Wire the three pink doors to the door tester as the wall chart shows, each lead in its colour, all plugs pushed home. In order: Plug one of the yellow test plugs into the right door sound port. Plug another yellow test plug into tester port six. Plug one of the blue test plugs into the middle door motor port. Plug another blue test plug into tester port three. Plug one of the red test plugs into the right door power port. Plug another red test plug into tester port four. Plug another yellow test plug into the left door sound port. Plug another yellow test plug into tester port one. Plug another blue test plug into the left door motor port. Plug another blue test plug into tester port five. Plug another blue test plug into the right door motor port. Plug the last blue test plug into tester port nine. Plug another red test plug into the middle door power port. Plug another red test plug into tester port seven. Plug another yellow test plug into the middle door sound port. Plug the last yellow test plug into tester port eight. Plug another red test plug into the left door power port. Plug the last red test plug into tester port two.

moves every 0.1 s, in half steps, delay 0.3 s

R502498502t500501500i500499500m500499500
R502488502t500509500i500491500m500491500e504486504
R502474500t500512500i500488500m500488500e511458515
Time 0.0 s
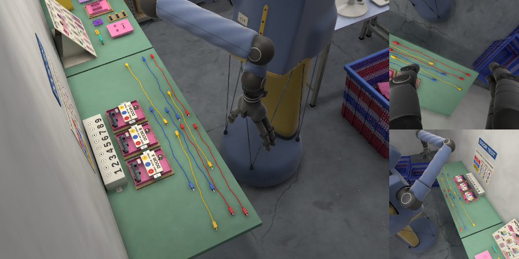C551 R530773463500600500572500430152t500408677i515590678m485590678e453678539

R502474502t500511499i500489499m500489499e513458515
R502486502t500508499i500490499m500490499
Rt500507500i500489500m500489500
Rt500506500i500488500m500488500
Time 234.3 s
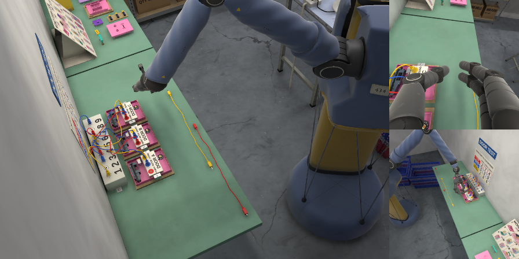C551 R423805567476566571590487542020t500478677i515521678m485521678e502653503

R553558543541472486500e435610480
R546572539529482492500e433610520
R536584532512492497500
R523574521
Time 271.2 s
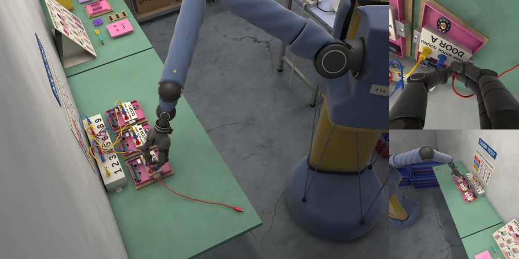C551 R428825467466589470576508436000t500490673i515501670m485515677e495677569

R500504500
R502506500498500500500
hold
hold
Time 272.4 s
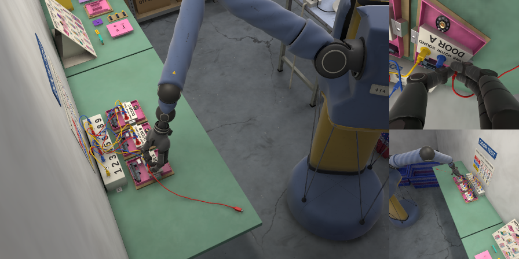C551 R427825466466589470576507435000t500490672i515501670m485515677e495678569

R502486502
hold
hold
R502498500500500502500
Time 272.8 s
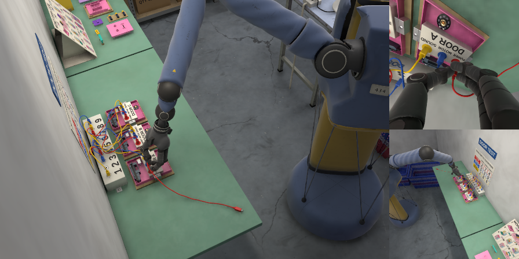C551 R427823466466589470576507435000t500490672i515501670m485515677e496677569

hold
hold
Ri500503504
Ri500515506
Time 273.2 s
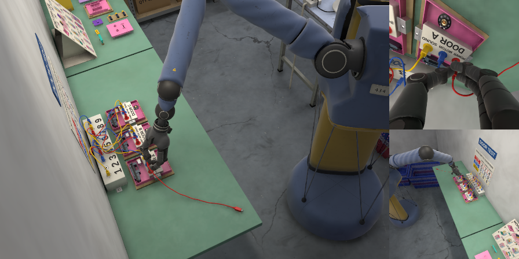C551 R427822466465589470576507435000t500490672i515501670m485515677e496676569

Ri500514506
Ri500512504
Ri500512502
Ri500511501
Ri500509501
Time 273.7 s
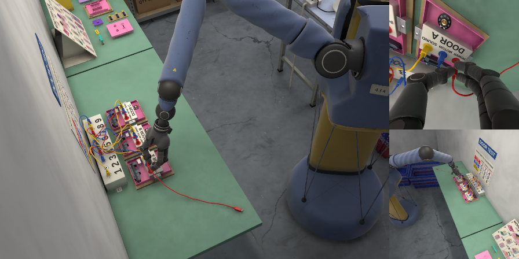C551 R427822466465589470576508435002t500490672i515513676m485515677e496676569

hold
hold
Ri500492501
Ri500485495
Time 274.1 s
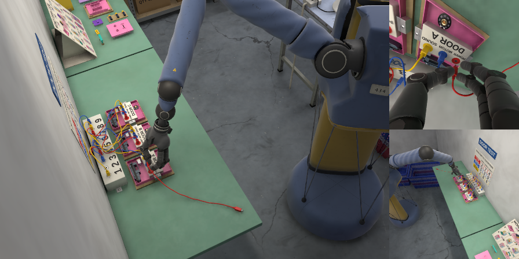C551 R427822466465589470576508435007t500490672i515525678m485515677e496676569

Ri500485495
Ri500485494
Ri500486494
Ri500487494
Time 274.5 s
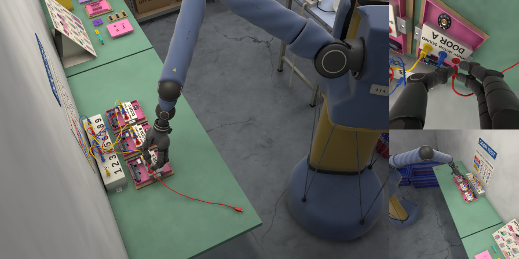C551 R427822466465589470576508435002t500490672i515513675m485515677e496676569

Ri500490495
hold
hold
R506500502
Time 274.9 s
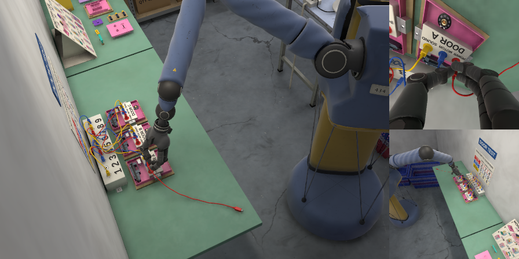C551 R427822466465589470576508435000t500490672i515501670m485515677e496677569

R508504504502500500500
R508506504
R504504502
R500504500
R500504500
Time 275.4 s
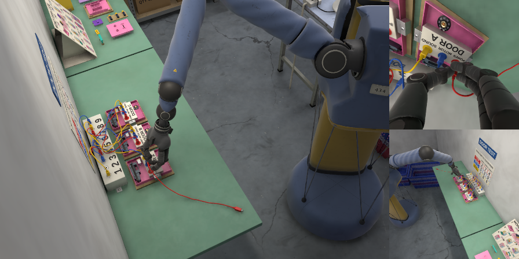C551 R428823467465589470576508436000t500490672i515501670m485515677e496677569

R500504500
R498502500
R500502500
R500504500
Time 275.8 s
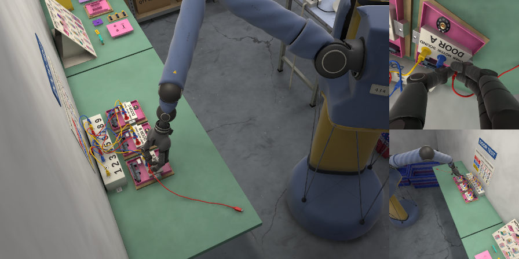C551 R428825466465589470576508436000t500490672i515501670m485515677e495678568

hold
hold
hold
R502504500
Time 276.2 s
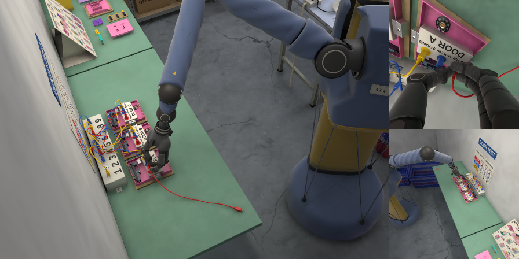C551 R427826466465589470576508436000t500490672i515501670m485515676e495678568

R502508500
R500512500
R500514500500500498500
R500516500
R502518500
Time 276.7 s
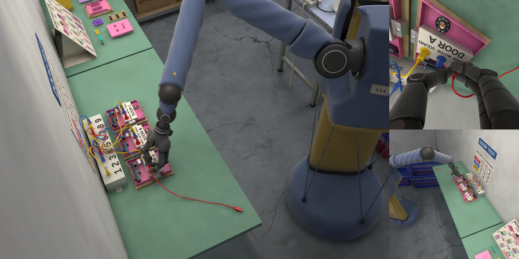C551 R427827466465589470576508436000t500490672i515501670m485515676e494679568

R502520502
R502522502
R500520500
hold
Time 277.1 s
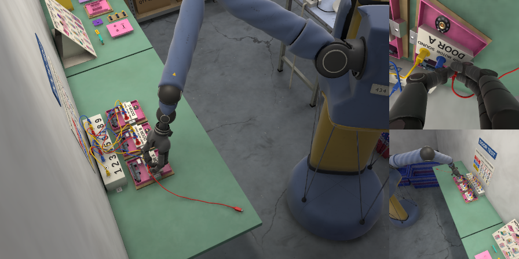C551 R427828466465589470576508436000t500490672i515501670m485515676e494680568

hold
R502504498500500498500t500485506i500519508m500507503
R504492496500500500500t500483507m500508503
R508478500t500481507m500509503
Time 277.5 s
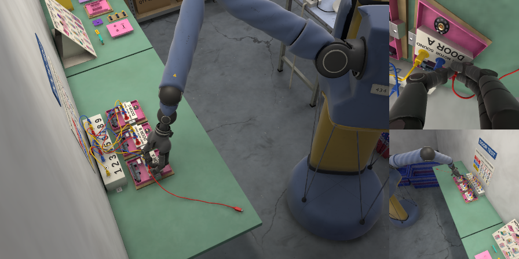C551 R428829466465589470576509435000t500490672i515501670m485515676e493680567

R513460509t500484505i500511504m500504501
R525432516t500488503m500500499
R541412515500500498500t500493501i500501500m500498499
R558408501501504486500t500500499
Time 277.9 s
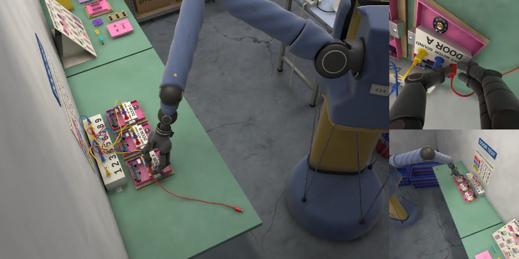C551 R428827466464589470576509435016t500480677i515517677m485521679e495679568

R571420482502508472500t500507498
R576442469502512460500t500508498e505480484
R577462461503516452500t500507498
R579476455505518446500
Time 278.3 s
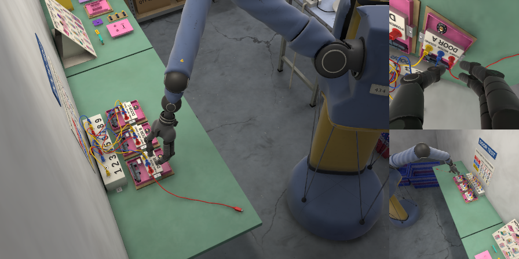C551 R438809467469591471575504434028t500470679i515520678m485521678e504666573

R579484453505518446500
R579490453503516446500
R581496453503516446500
R579502451503516446500
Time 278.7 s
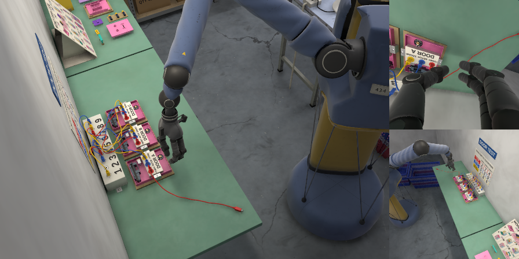C551 R455802459498597475564482425020t500478677i515520678m485521678e501668568

R579508453505518446500
R577514453503518446500
R577518453503516446500
R575522452503516446500
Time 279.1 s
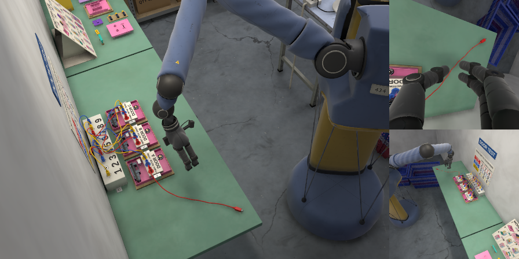C551 R472802448532592476543463418020t500478676i515520678m485521678e492680563

R575526452503518448500
R573532454503518448500
R573538454501516448500
R569548454501516448500
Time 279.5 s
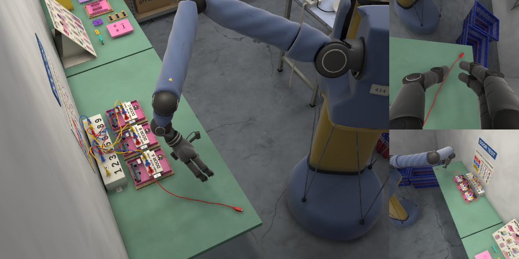C551 R489806438561574472516454412020t500478676i515520678m485521678e483700561

R565558456503516454500
R554570461502512470500
R542578468499506486500
R525568481498504496500
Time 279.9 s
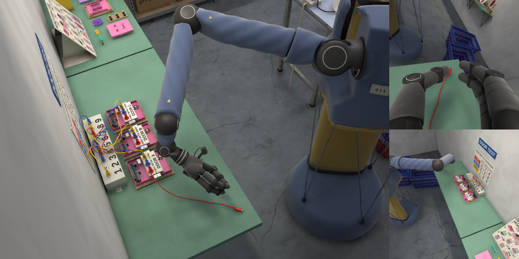C551 R502813429579552466492455411020t500478676i515520678m485521678e478716558

R510548493
R504522500
R502506504
hold
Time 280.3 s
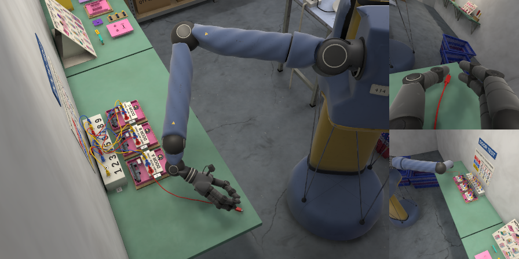C551 R511830421584540463481458411020t500478676i515520678m485521678e474729551

hold
R502508496500498500500t500502500i500498500m500497500
R504518494500496500500t500504499i500498499m500497499
R504522496t500502500i500498500m500498500
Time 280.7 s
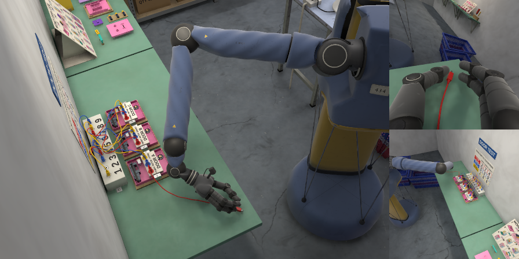C551 R511832422583540462480458411020t500478676i515520678m485521678e474729551

R504518500t500504499i500497499m500497499
R502512502t500500501i500499501m500500501
R502510502t500503499i500498499m500498499
R502508502t500498501i500501501m500501501
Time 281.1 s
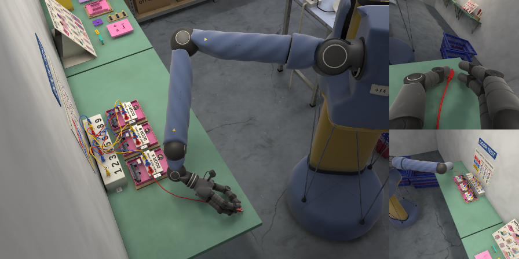C551 R512836421584540464482458411015t500481676i515519677m485518678e474732547

R502506500
hold
Rt500496501
R502502500500500502500t500496502
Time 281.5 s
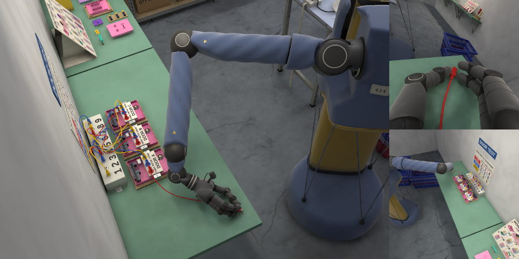C551 R512838421584540464482458411012t500483676i515517677m485518678e473733546

Rt500495502
hold
Rt500497501i500506500m500496500
Ri500508500m500485494
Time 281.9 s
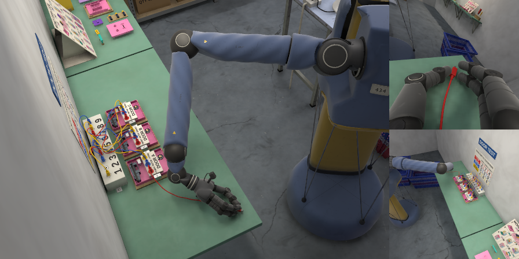C551 R512838421584540464482458411013t500483676i515518678m485519678e473733546

Rt500512498m500485494
Rt500519492m500485494
Rm500485493
hold
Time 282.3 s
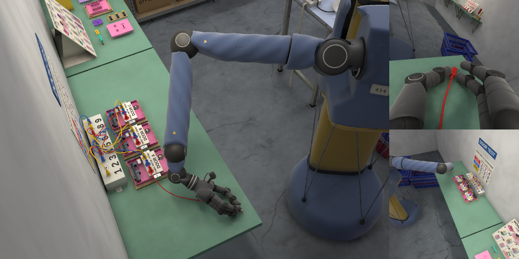C551 R512838421584540464482458411012t500483676i515524678m485512676e473733546

Rt500514493m500483492
Rt500513494m500483492
hold
Rm500482492
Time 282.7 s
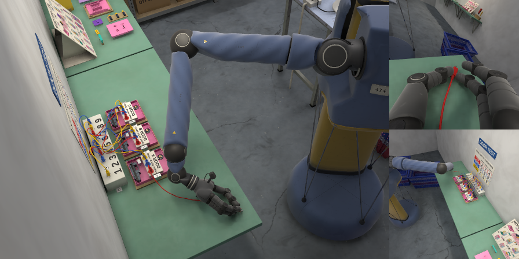C551 R512838421584541464482458411009t500488675i515526678m485513677e473733546

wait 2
R498480502
R490458505500500502500
R471434512499496510500
R451422521499492520500
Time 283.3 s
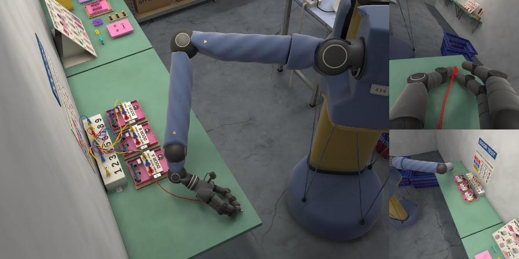C551 R512838421584541464482458411009t500488675i515526678m485513676e473733546

R436422526500486532500
R426430532500482538500
R420438533499482542500
R418444535501482542500
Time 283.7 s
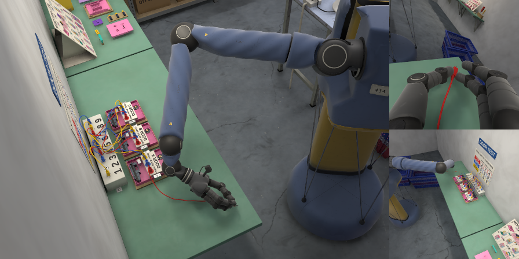C551 R503825424580549466490456411009t500488675i515526678m485513676e475724552

R418448537501480544500
R416454537501480544500
R414458539501480544500
R412462539501482544500
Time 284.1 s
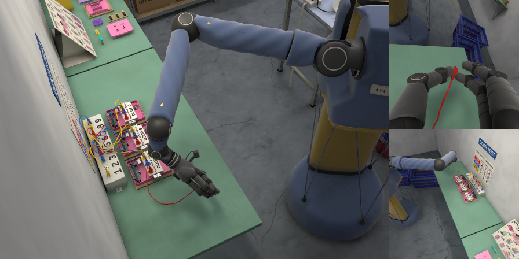C551 R485813431566571475514456411009t500488675i515526678m485513676e477713552

R412468539501482544500e512452497
R411470541501482544500
R409474541501482544500
R409476541499482544500
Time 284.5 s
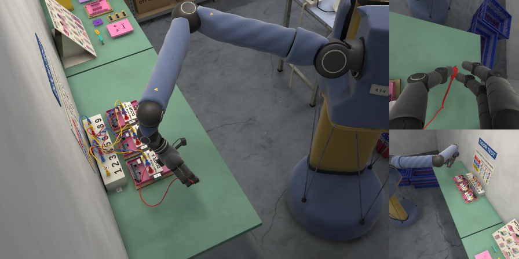C551 R465806439543588482538464415009t500488675i515526678m485513676e480702553

R407480540499482544500
R407482542499484546500
R405486542499484546500
R405488542499482546500
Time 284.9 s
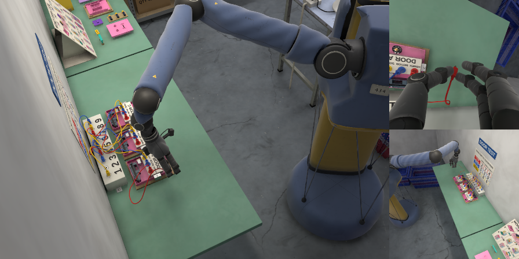C551 R445802448516598485558479421009t500488675i515526678m485513676e485690555

R405494542499482546500
R405498542499484544500
R401502542498486540500
R397506542498488534500
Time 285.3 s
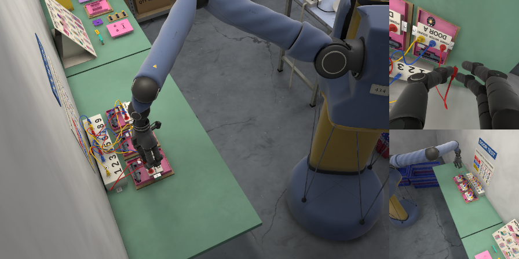C551 R423800456487598485571499430009t500488675i515526678m485513676e490682561

R395514542499492522500
R396524538499496512500
R406542528
R427556520
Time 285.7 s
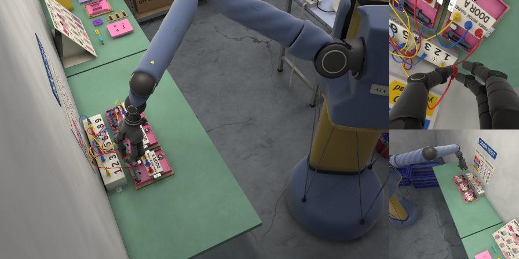C551 R401801464465592482576517437009t500488675i515526678m485513676e491682563

R455556509
R480542503
R496520502
hold
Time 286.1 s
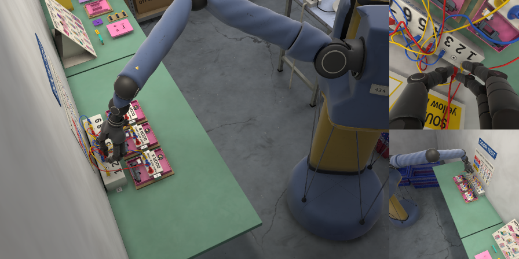C551 R382811470463591482576519438009t500488675i515526678m485513677e486691559

hold
hold
Ri500496500
Ri500485495
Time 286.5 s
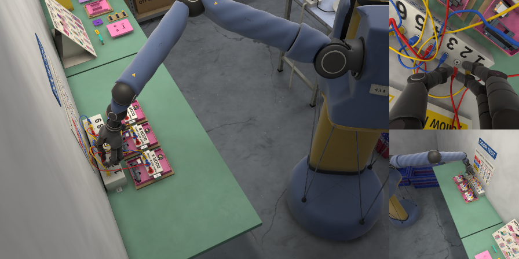C551 R381815470462590482576519438009t500488675i515526678m485513677e485692559

Ri500485495
Ri500485494
Ri500486494
Ri500487495
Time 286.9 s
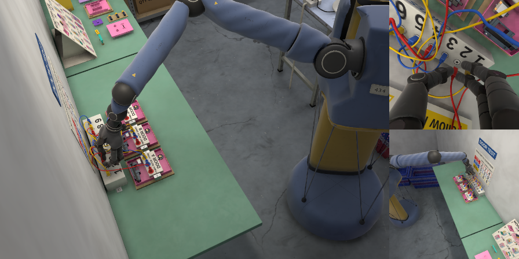C551 R380816469462590481576519438005t500488675i515518676m485513677e485693558

Ri500489495
Ri500493497
hold
hold
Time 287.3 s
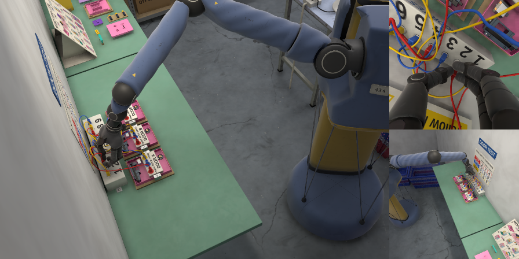C551 R381816469461590481576520438000t500488675i515502669m485513677e485693558

hold
hold
R504496502
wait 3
R504500502500500494500
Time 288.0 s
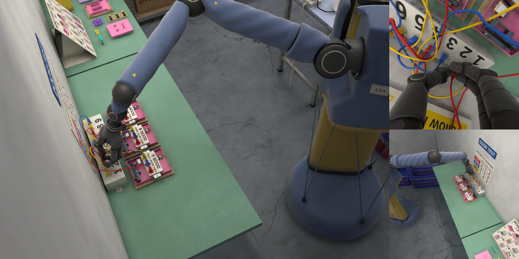C551 R381816470461590481576520438000t500488675i515500669m485513677e485692559

R506506504499500490500
R504510502
R502508502
R500504502
R500502502
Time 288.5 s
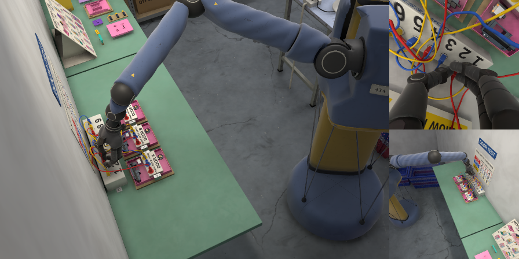C551 R381817470466592481577516438000t500488675i515500669m485513677e484694558

R500502500
R500504500
R500504500
R502504500
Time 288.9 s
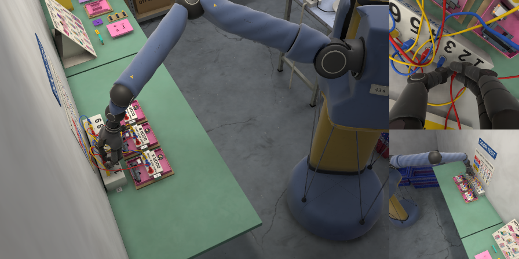C551 R381819470466592481577516438000t500488675i515500669m485513677e484695557

hold
hold
hold
R502506500
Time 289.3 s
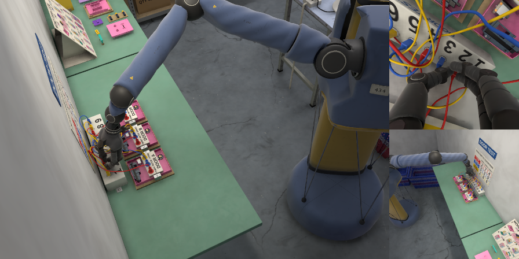C551 R380820470465592481577516438000t500488674i515500669m485513676e483695557

R502510500
R502512500
R500514502
R502516502
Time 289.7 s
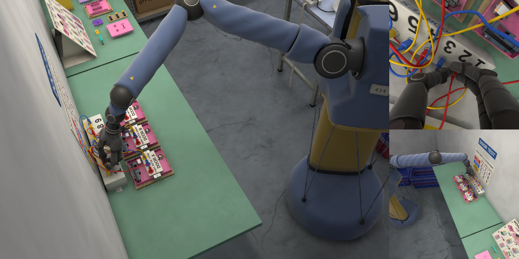C551 R380820469465592481577516438000t500488674i515500669m485513676e483696557

R502518500
R502520500
R502522502
R502516502
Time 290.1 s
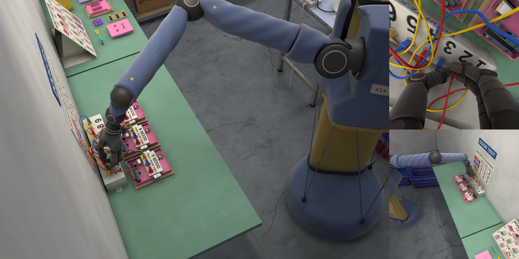C551 R380821469465592481576516438000t500488674i515500669m485513676e483697557

hold
hold
R502504500t500483503i500524509m500513502
R504492498500500500500t500472502i500533509m500521502
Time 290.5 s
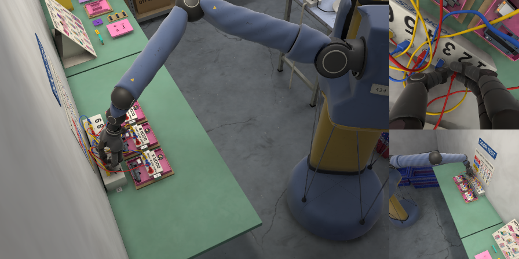C551 R380822470465592481576516438000t500488674i515500669m485513676e483697557

R508478502t500471502i500530508m500525502
R515456509t500472501i500521504m500525501
R525430516500502500500t500477502i500511502m500521502
R537406522t500481502i500503500m500516501
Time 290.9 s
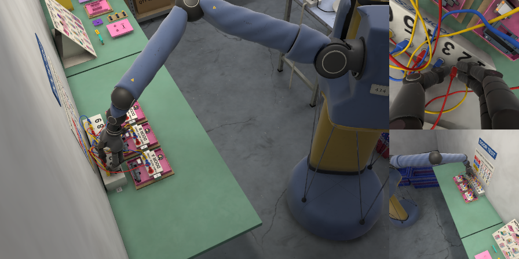C551 R381821469465592481577516438029t500473675i515524677m485525677e483695558

R554392527t500490501m500497500
R570390532t500507501i500499500m500490500
R586402539t500514500i500499500m500489500
R598420544t500514500m500493500
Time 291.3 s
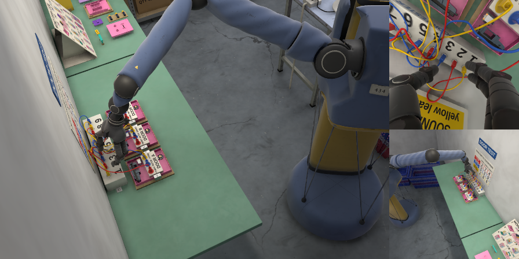C551 R388804473464591481576517437066t500450677i515533678m485544678e491683565

R609438547
R615450547
R621462549
R623474552
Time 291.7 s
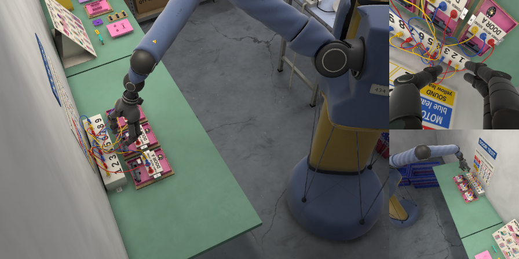C551 R408787482464591481576517437046t500464677i515533678m485533678e505669579

R619484549
R612490545
R592494536e538520562
R567496524e512556565
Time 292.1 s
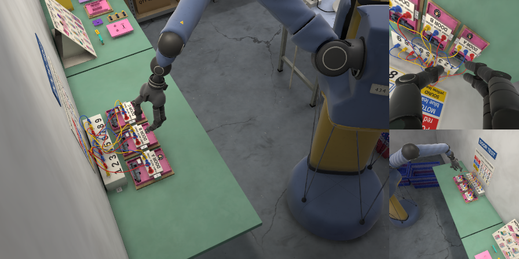C551 R433781492463591481576517437045t500465677i515533678m485533678e522661594

R533500512e496548540
R512500505
hold
hold
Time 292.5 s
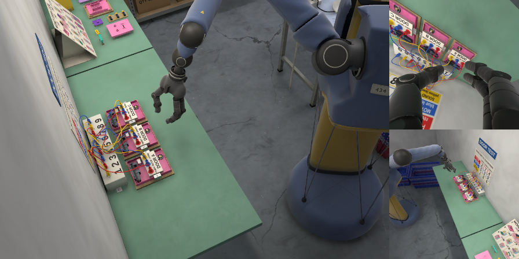C551 R448780498464591480576517437045t500465677i515533678m485533678e528667606

hold
hold
R502498498
R502500496
